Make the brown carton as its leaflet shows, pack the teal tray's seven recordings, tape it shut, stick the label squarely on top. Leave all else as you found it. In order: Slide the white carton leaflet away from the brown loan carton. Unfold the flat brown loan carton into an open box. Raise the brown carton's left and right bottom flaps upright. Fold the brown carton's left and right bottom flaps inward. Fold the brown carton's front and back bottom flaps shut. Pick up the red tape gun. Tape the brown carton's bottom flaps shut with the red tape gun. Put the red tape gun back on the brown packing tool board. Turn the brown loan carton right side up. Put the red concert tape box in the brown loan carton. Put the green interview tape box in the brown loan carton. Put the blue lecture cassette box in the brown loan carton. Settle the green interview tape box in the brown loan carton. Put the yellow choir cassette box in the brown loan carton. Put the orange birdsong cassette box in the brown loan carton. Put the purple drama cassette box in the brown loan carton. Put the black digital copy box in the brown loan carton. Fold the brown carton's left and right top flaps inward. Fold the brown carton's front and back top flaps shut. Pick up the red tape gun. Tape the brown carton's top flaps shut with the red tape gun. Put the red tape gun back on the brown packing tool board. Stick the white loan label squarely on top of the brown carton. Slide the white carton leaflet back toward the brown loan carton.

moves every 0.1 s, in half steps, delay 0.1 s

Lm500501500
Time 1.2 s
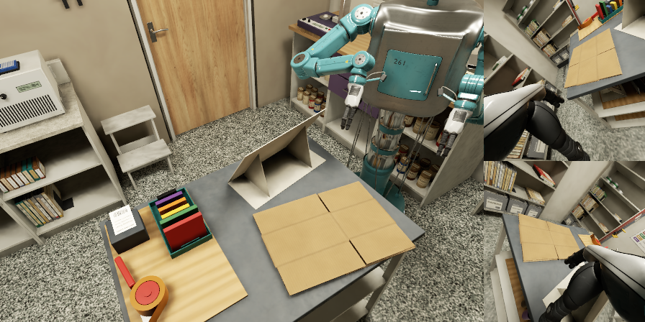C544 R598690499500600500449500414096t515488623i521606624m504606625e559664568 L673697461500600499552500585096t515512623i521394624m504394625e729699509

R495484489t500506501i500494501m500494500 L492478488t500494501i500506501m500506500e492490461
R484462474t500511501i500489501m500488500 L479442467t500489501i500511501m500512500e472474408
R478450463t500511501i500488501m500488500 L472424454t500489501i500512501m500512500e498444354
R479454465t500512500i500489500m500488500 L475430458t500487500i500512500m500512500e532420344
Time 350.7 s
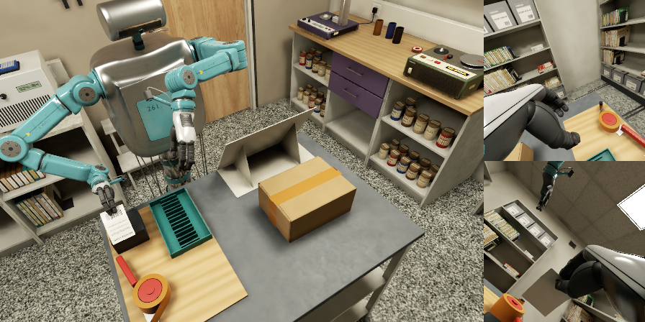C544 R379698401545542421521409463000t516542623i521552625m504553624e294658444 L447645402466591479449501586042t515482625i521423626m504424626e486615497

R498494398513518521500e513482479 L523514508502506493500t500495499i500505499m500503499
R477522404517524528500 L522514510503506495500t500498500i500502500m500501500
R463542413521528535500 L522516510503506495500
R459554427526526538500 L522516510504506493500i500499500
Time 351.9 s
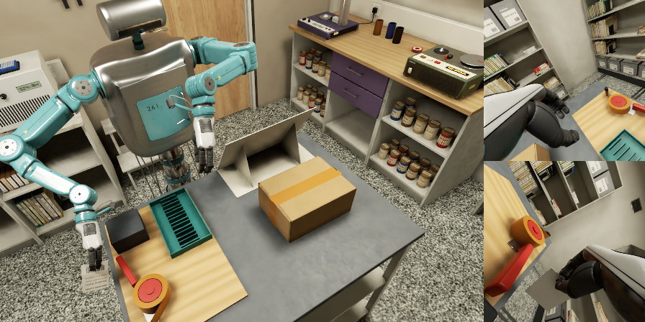C544 R371718364486589457554470421000t516542623i521553625m504553624e303655434 L461654408476596487461503592036t515479625i521428625m504428626e494619502

R566498530540464507500 L521516508503506495500
R576482536535458500500t500515494m500495498 L521514508505506494500
R584474543531454493500 L522516510504506493500
R587462545526456488500 L522516510502506493500
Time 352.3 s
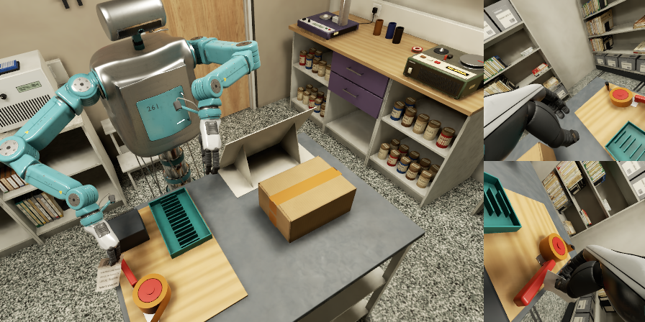C544 R384718371489597479574494433000t517543623i520553625m504552624e309654429 L465658409480598490466502594036t515479625i521428625m504428626e497619504

R587454545523458485500 L522516510502506493500
R585448545518458482500t498514494i500487494 L521516508502506493500
R582444544515460479500 L521514508502506493500
R578438543511462476500 L521514508503506495500
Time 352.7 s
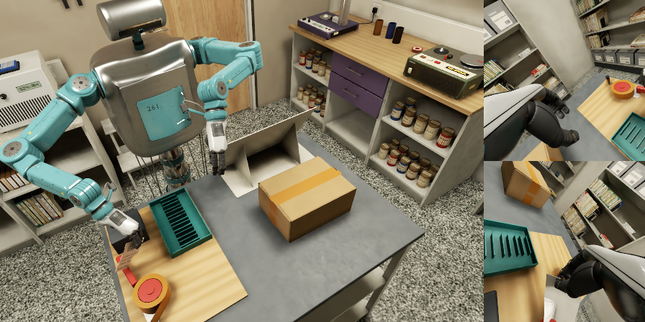C544 R403709381503600494591494458000t517543623i521553625m504552625e315653425 L470661411485599493470503595036t515479625i521428625m504428626e499620506

R575434542509464474500 L521514508503506495500
R573430541506466473500 L521516508502506493500
R570428539504468472500 L522516510502506493500
R568424538501470470500e534500488 L522516510504506493500
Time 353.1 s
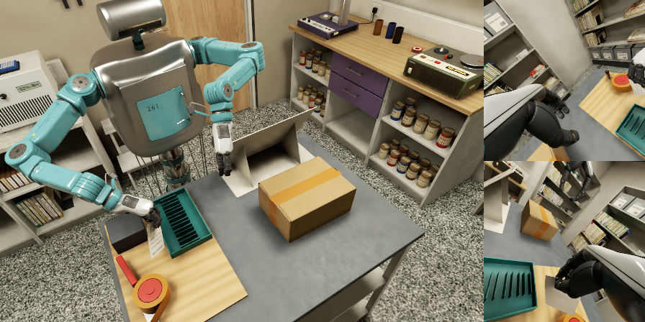C544 R420695390522598503596479482000t517542623i523552625m504552625e322654422 L475664413489599495474502597036t515479625i521428625m504428626e501622507

R566424539501470470500 L521516508504506493500
R562420538501472468500 L521516508502506493500
R557418535500476466500 L521516508503506495500
R552414534498478467500t497515494m501495497 L522514510503506495500
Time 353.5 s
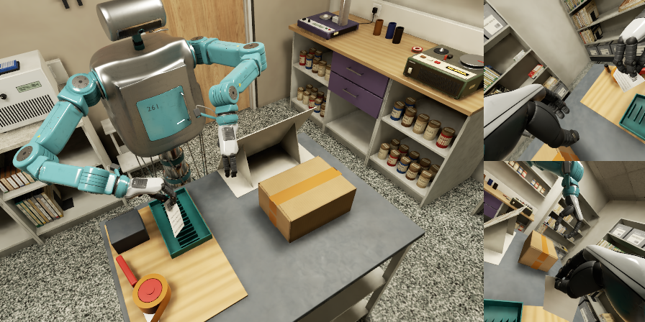C544 R434679398540591510591459502000t517542623i523552625m504552625e329655420 L480667415494600497478501598036t515479625i521428625m504428626e503623509

R552412534498478465500 L522514510502506493500
R552412534498478465500 L522516510502506493500
R549418531498480467500 L519516509502506493500
R531448520500488479500 L512510505
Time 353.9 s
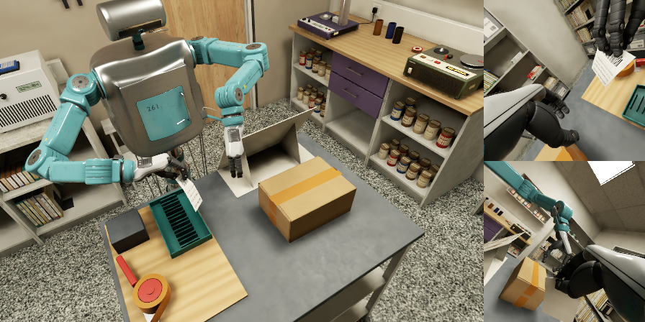C544 R446660405559579517577439517000t515542623i523552625m504553625e338657419 L484671417498600499483501599036t515479625i521428625m504428626e505625511

R511480507t502508497i497494497m500495498
Ri498496498m500494497
Rt505507497
hold
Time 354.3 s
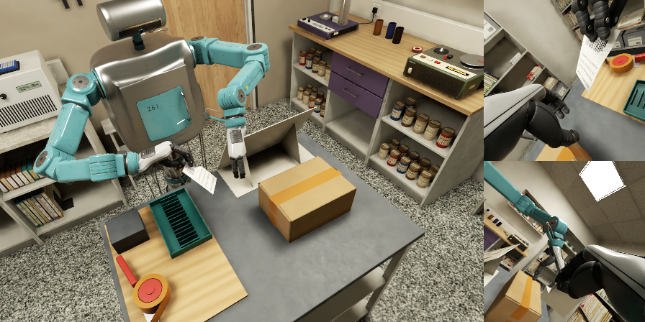C544 R450653408565573520570432521000t511543623i521550624m504553625e342658419 L486672418500600500484500599036t515479625i521428625m504428626e505625511

hold
hold
Rt506509497 L502498499
hold
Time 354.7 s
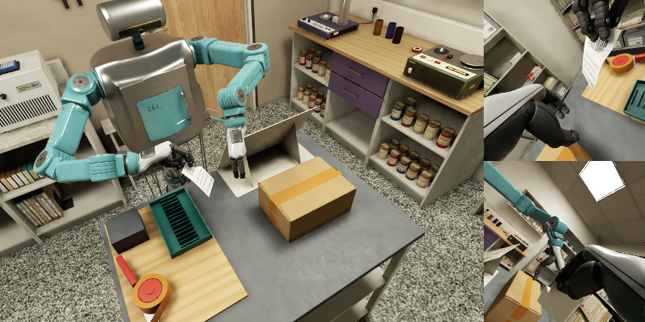C544 R450653408565573520570432521000t512543623i521550624m504553625e342658419 L486672418500600500484500599036t515479625i521428625m504428626e505625511

hold
hold
B501503501
Rt507509497 B504511505
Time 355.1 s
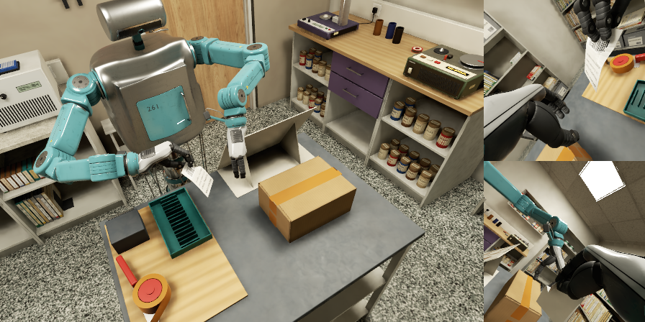C544 R450653408565573520570432521000t512543623i521550624m504553625e342658419 L486672418500600500484500599036t515479625i521428625m504428626e505625511

B508522510
B512533514
B516543518
B518551522
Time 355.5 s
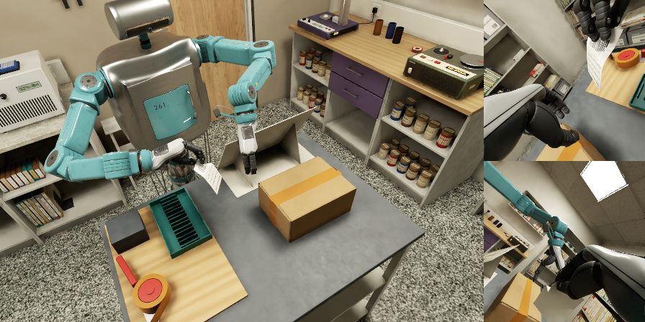C544 R462653411565573522569432523000t513543623i521550624m504553624e354658420 L497672423500600500482500598036t515479625i521428625m504428626e515625517

Rt508509497 B520557524
B521560525
B521561526
B520559525
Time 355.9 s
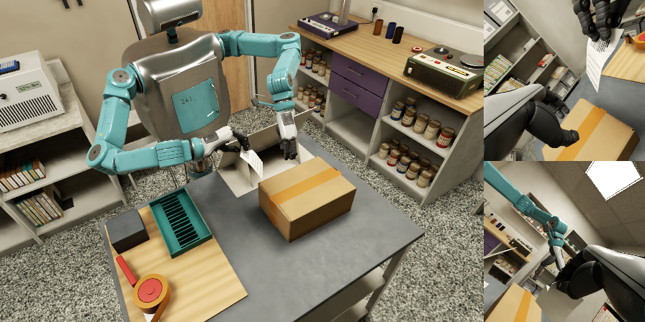C544 R490653422563573526568432527000t513543623i521550624m504552624e387658425 L526672435500600500476500597036t515479625i521428625m504428626e540625533

L498500501 B519554523
B517548521
R498500499499500498500 L496500499502500499500 B514540518
B511531513
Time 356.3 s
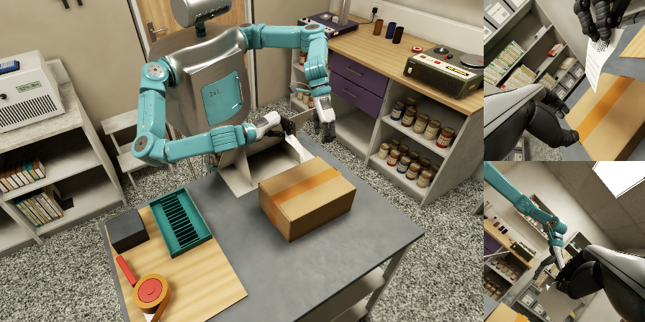C544 R528653439561573531566432533000t513543623i521550624m504552624e419658432 L562672455500600499468500595036t515479625i521428625m504428626e564625551

B507520508
B503509504
hold
hold
